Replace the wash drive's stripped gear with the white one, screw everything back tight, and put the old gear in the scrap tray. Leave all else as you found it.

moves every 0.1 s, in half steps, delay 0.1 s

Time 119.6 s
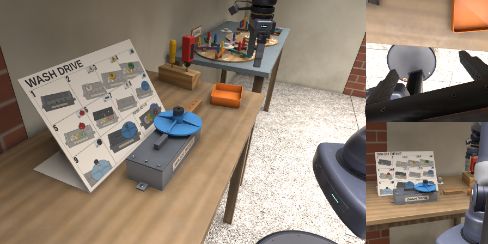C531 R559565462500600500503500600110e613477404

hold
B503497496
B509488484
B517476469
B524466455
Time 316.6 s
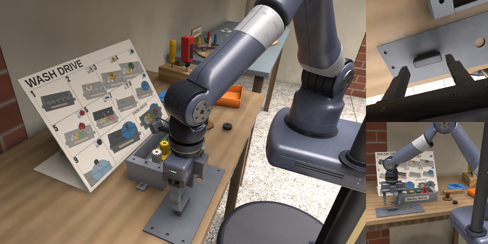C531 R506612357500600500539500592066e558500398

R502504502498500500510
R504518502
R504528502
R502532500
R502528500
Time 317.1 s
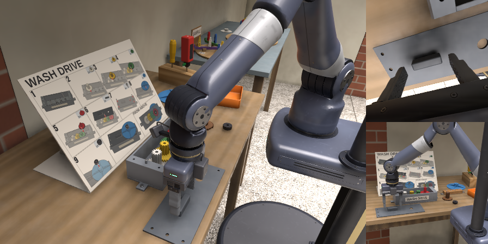C531 R507617358500600500539500592076e556502397

R502520502
R502510502
hold
R500500500
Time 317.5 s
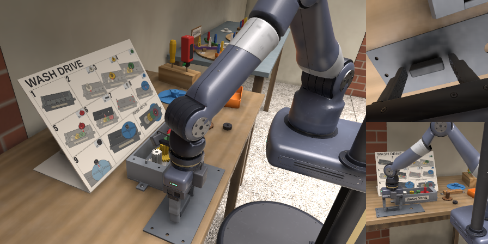C531 R507621358500600500539500592076e555504396

hold
hold
R502498502500500500460
R502498502500500500460
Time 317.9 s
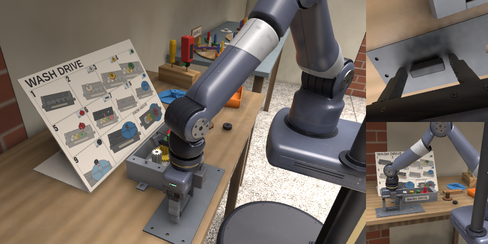C531 R507621357500600500539500592075e555504396

R502498502500500500460
R502498502500500500460
R502498502500500500490
R502498502500500500490
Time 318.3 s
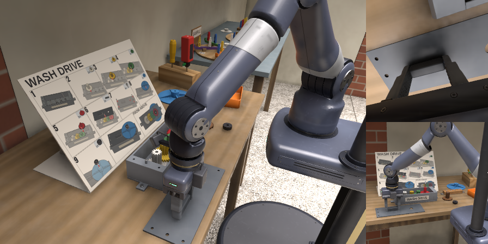C531 R507621358500600500539500592056e555504396

R500490500500500500490
R500472500
R502450502
R502428502
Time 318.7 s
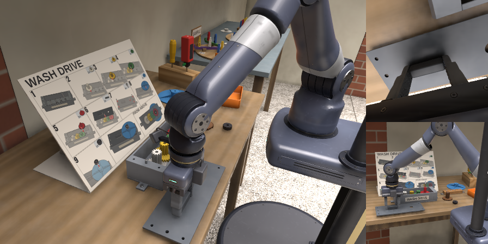C531 R507615357500600500539500592055e557501398

R500416506
R495410516
R486410535
R477414559
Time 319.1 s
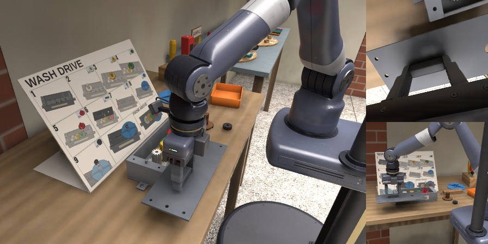C531 R505596361500600499539501592055e563493404

R470420583
R465428598
R463442600
R465458594
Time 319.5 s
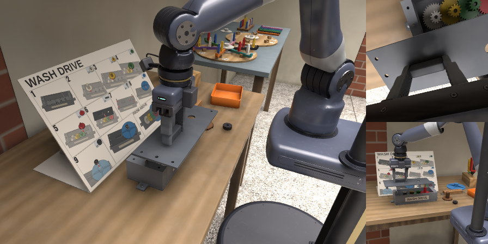C531 R497581381500600499539501592055e566487416

R470480581
R477498565
R484520545
R490540530
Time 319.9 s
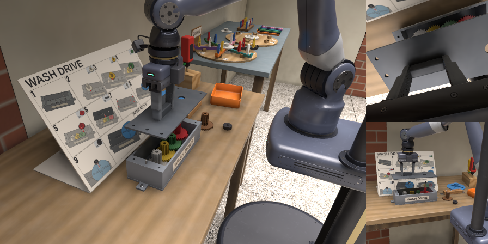C531 R492580394500600499539501592055e565486421

R497552516
R500556508
R502548502
R502538502
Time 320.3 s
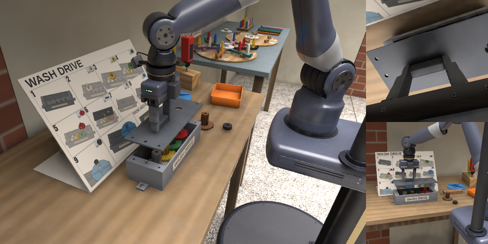C531 R491593397500600500539500592055e559490421

R502522502
R502508502
hold
hold
